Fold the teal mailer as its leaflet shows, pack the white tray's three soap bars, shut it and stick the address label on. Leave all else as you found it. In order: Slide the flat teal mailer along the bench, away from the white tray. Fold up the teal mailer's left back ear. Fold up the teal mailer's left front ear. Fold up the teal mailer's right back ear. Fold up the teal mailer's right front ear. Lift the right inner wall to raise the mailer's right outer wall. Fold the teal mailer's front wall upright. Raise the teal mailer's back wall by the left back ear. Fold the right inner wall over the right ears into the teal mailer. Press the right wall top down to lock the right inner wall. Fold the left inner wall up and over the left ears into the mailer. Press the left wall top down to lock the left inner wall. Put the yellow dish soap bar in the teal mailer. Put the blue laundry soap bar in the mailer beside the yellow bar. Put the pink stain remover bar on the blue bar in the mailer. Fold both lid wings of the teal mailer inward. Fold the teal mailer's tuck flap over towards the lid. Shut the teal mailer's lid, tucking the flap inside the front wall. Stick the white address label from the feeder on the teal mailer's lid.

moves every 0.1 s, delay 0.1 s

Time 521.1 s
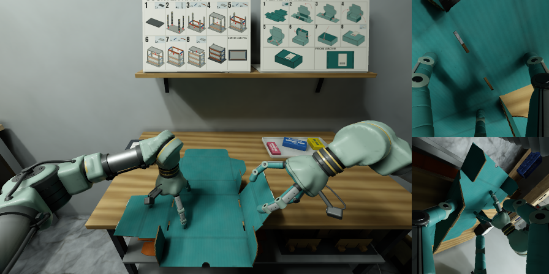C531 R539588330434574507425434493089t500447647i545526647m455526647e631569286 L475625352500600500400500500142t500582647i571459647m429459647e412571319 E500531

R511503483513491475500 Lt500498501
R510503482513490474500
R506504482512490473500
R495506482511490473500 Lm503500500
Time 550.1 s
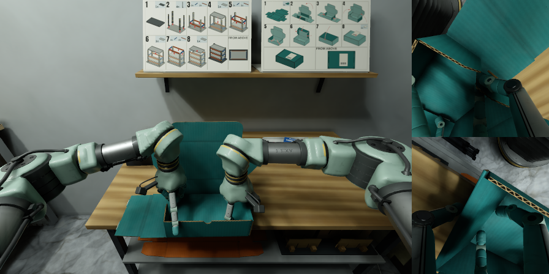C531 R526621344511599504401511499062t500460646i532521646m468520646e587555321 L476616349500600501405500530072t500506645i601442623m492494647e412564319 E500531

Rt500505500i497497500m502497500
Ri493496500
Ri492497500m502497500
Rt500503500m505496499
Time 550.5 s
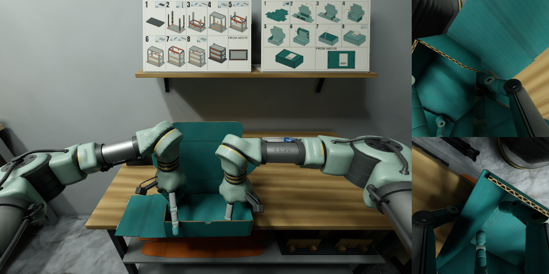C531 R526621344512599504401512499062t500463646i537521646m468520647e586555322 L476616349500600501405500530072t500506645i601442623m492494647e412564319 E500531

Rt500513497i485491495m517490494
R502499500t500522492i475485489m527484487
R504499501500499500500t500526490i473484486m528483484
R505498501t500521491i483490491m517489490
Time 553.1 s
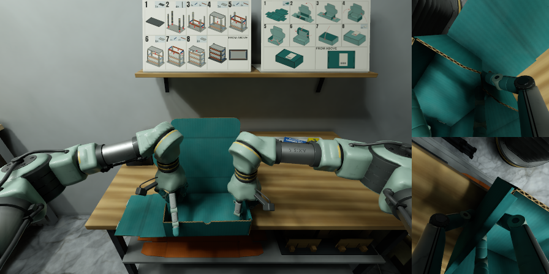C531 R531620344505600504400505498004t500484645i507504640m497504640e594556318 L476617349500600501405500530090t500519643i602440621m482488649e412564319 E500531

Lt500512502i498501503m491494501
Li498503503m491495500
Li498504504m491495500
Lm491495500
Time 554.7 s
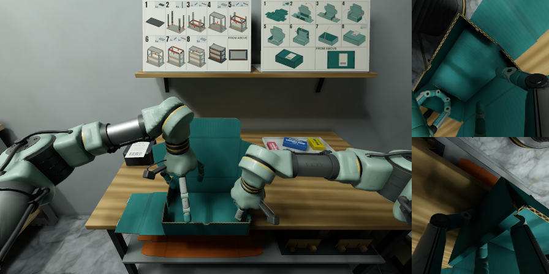C531 R530620344497597523400497497004t500485644i507505641m496505640e601559315 L487600348505600503406504534122t500537646i596444628m449470647e420555323 E500531

R499499499501500500500 L548505503502509491500
L548505503502509491500
L547506503502508491500
L542512503502507492500
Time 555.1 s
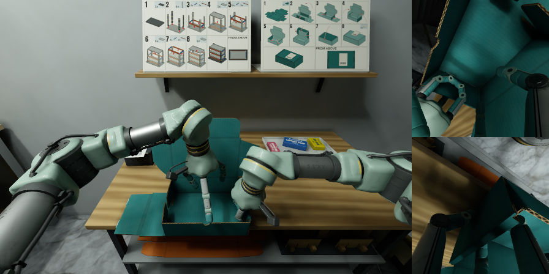C531 R530621344496597524400497498004t500485644i507505641m497505640e601559315 L502602349514599503410511543124t500537646i598444627m449470647e431559325 E500531

L534519502502506493500t500499500
L521520501
L509517499
L501513499
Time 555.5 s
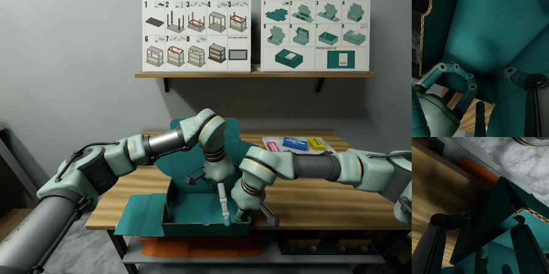C531 R530621344496597524400497497004t500485644i507505641m497505640e600559315 L517608350523597503416518551124t500537646i598444627m449470647e439565326 E500531

L499511499
L499510499m502502500
Lm504504501
Lm505507502
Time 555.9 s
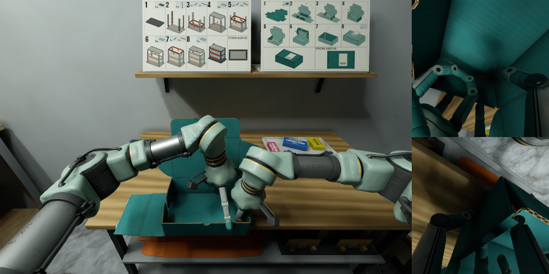C531 R530621344496597524400497498004t500485644i507505641m496505640e601559315 L518610351525597505417519552126t500536646i598444627m446468646e438568326 E500531

Lm507509503
Lm507510503
Rt500516491i487491490m513490489 Lm506510503
Rt500506497i495497497m505496497 L498508499m507511503
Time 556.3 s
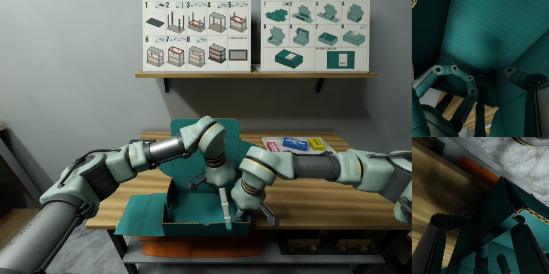C531 R530621345496597524400497498004t500485644i507505641m496505640e601559315 L518610351526596505417520552125t500536646i598444627m447469646e438569326 E500531

Rt500499500i501500500m499500500 L497509499m508511502
Rt500498500i502501500m499501500 L497511499
R500500500t500497500i502501500m498501500 L497512499m509511501
Rt500497500i503501500m497502500 L498513499m510512500
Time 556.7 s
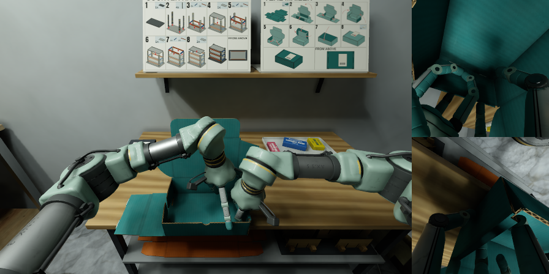C531 R530621345496597524400497497008t500483645i509507641m495506641e601560316 L518610351527596506417520552125t500537646i598444627m447470647e438569326 E500531

Rt500494501i507503503m489504503 L498514499
Ri511505504m485505505 Lm509510501
R500499500i509504504m488504504
Rt500498501
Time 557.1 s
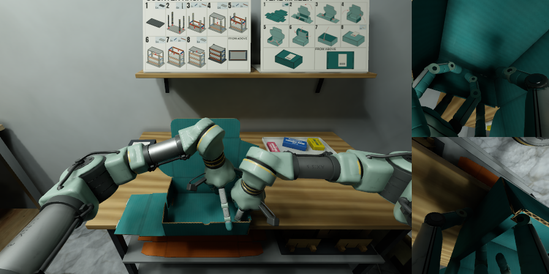C531 R530621345496597525400497497023t500477646i515510644m485510644e601560316 L519611351528596507418521553125t500537646i598444627m447469646e437570326 E500531

Ri503501501m497501501
Lm509511502
L498509499m507509502
Ri501500501 L498497499
L495484500
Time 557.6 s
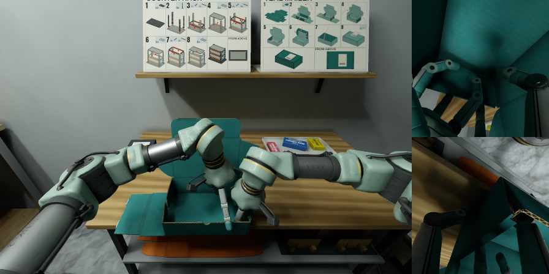C531 R530621345496597525400497497033t500475647i521512646m479512646e601560316 L519611351529596507418521553125t500536646i598444627m446469645e437570326 E500531

R500496498 L483472500
R500491496 L466464498e478478499
R499478494 L449464494m502502500e460479495
R499467494e500477500 L440469491e451486491
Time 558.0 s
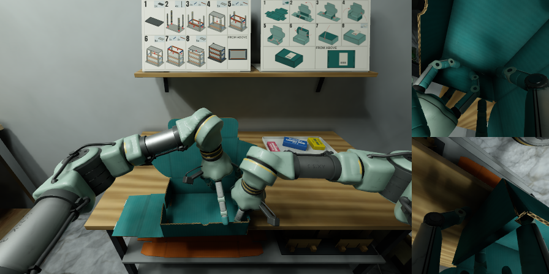C531 R530620344496597524400497497034t500475647i522512647m479512646e600559314 L514604351525597504416519551119t500536646i598444627m452477647e434564325 E500531

R499460499501501499500 L443477492499497498500e448493487
R500460504502502498500 L451483493499495495500t500501500
R500462507502503498500 L458488495499493493500
R500464508503503498500 L462490496499493493500
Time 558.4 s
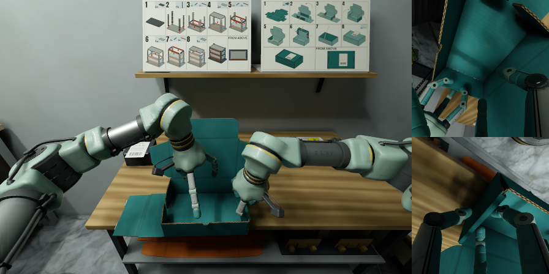C531 R531609344497597526400498498034t500475647i522512647m479512646e601551315 L495596349526596504415521549119t500537646i598444627m453477647e418561322 E500531

R500474505 L473493497499495495500
hold
R501496500500500499500
hold
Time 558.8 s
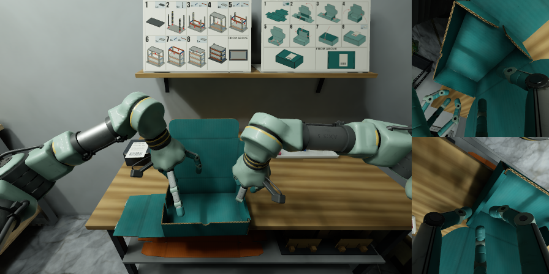C531 R531599346500596528400499501034t500475647i522512647m479512646e600544315 L485593348533594505414527543119t500537646i598444627m453477647e407563317 E500531

hold
R500499499 L500499499
hold
hold
R500499498 L499498498
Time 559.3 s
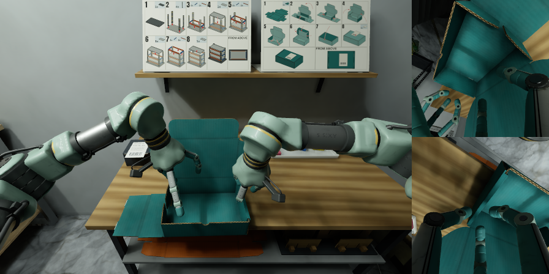C531 R531599346500596528400500501034t500475647i522512647m479512646e599544315 L485593348532594505414527543119t500537646i598444627m453477647e407563317 E500531

hold
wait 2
R489500501496493499500t500496500i503502500m496502501 L484499494498495495500t500521501i475514518m505498499
R478500504493485498500t500487500i511506500m489506501 L467500488496491490500t500513501i463521520m505499499
R467501506489479497500t500480500i517510500m482510500 L452501484494488486500t500509500
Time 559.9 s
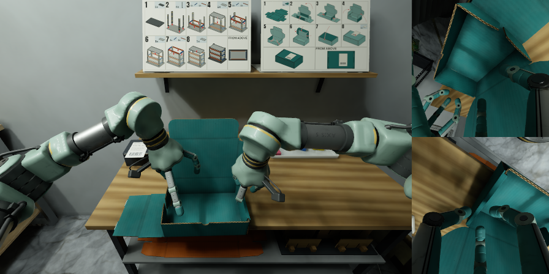C531 R529600346500597526400500497038t500473647i523513647m477513647e598544315 L483593347534594505414530541116t500548647i585451638m456476647e405563317 E500531

R463501506489477497500t500476500i522513500m478513500 L448501483493488484500t500501500i481511505
R463501506489476497500t500475500i523514500m477514500 L449501483493488484500i488507501m501500500
R465502506489477497500t500477500i524514500m476514500 L451501483494488484500i489506500
R468506506489478497500t500474499i524514499m477514499 L452501483494488485500t500498500i490506500
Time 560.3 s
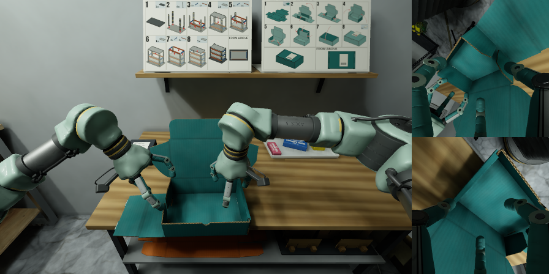C531 R519600348498599514404502474089t500447647i545526648m455526647e588543320 L469594342549587504415546527096t500552647i559466647m458476646e389573303 E500531

R471512506490480498500t500484500m484509499 L452502483494488486500t500496499i490506500
R479521505493485499500t500491500 L453506482494489487500t500500499i490506500
R488528504496491499500t500495500 L455511482495490489500t500498500i496502500
R496533503t500496499 L460519481496493492500i496502500
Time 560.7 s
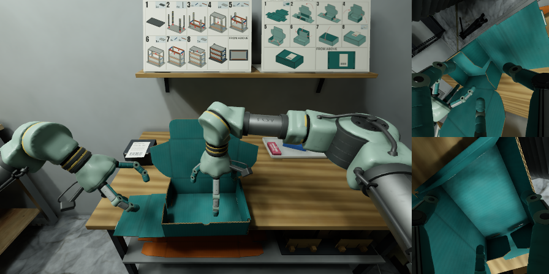C531 R508606350499600501413500450142t500422647i569540647m431540647e575544324 L450595336564577507423563510084t500550646i545474647m458476646e374579285 E500531

R500534503t500499500 L465526481498496495500t500497500i497502500m504502500
R501535503t500501500 L469533481499498497500t500492499i490506499m511506499
R501534502 L472534483t500499500i499501500m499499500
R501528501 L481524488t500502500
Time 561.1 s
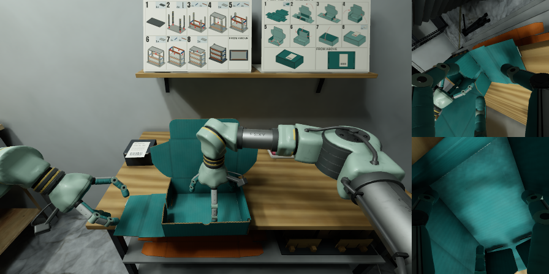C531 R508618352500600500414500448142t500420647i569540647m431540647e573551325 L438604330568573508427568504071t500544646i539478646m464479646e366580268 E500531

R501520500 L491512493
R501514500 Lm498499500
R501510500 L501499499
R501507499
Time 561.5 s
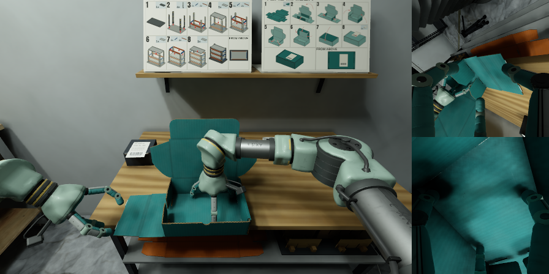C531 R508625352500600500414500448142t500420647i569540647m431540647e572557326 L434609328568572508427568504080t500548646i541476647m459476646e363579261 E500531

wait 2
Rm499500500
R501506499500499500500
L502499500
L503499501
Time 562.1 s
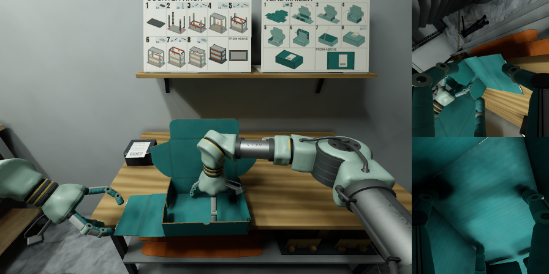C531 R507625353500600500414500448142t500420647i570540646m431540647e572557326 L434609329568573508427568504080t500548646i542476647m459476646e363579262 E500531

Ri499500501
hold
hold
hold
L501510499
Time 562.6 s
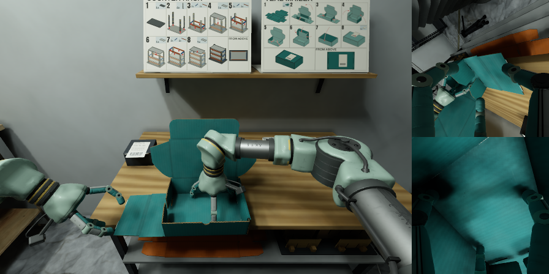C531 R507625353500600500414500448142t500420647i570540647m431540647e572557326 L435609329568573508427568504080t500548646i542476647m459476646e363580263 E500531

L501521499
L502530499500499500500
Ri498499500 L504531500
Rm498500500 L511526500
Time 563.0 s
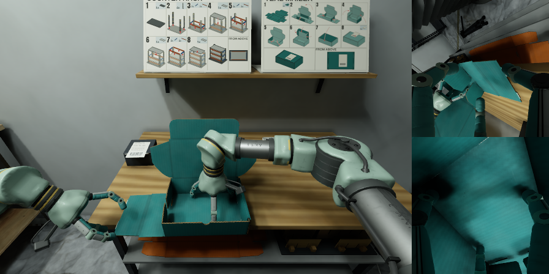C531 R507625353500600500414500448142t500420647i570540647m431540647e572557326 L435615329568573508427568504080t500548646i542476647m459476646e364582262 E500531

Rt500501500 L518520500
L526511500
L529504501
L524495501
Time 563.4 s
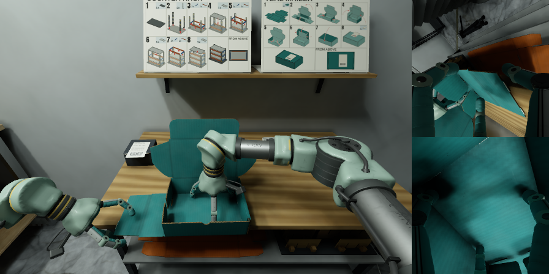C531 R507625353500600500414500448142t500419646i570540646m430540647e572557326 L441623329568573509427568504080t500548646i542476647m459476646e365586263 E500531

Ri498499502 L516487500
L511473500
Rt500502501m499500499 L511459501
R501506498 L515450502
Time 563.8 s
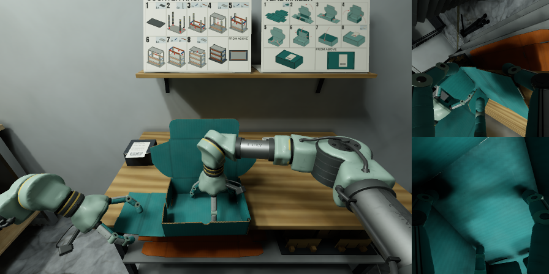C531 R507625353500600500414500448142t500420646i570540647m430540647e572557326 L447618329568573509427568504080t500548646i542476647m459476646e367588267 E500531

Ri497499501 L519449503
L525452504t500500501
Rt500502501 L531455505
L538459505
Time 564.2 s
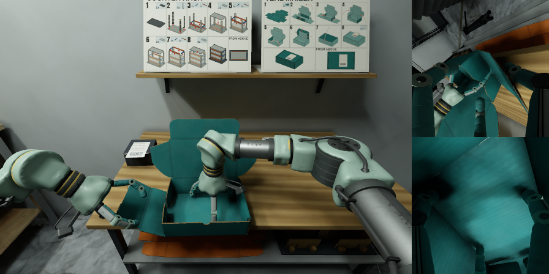C531 R507625353500600500415500448142t500419646i570540647m430540646e572557326 L453602331568573509427568504081t500550647i542476647m459476646e370584274 E500531

L543465504t500497500
L547472503
Rm500500501 L550479502500500500500
Rt500503501i497498501 L553488501t500497499
